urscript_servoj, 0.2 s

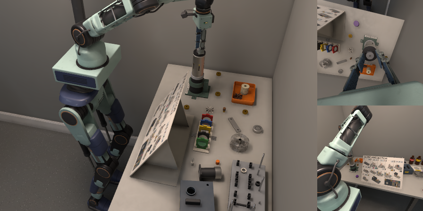R joints 20 52 76 96 -52 74 -143, 475 238 267, 0 1 -100, -49 87 1, 41. Torso joints 426. Base. Camera 697 -1123 1109, -22 71 -66, 95 30 0
servoj([0.3539, 0.9050, 1.3265, 1.6833, -0.9038, 1.2982, -2.5014])
rq_move(180)
set_torso([0.426])
set_base([0.000, 0.000, 0.0000])

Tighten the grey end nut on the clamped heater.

servoj([0.3557, 0.9093, 1.3306, 1.6827, -0.9087, 1.2997, -2.5356])
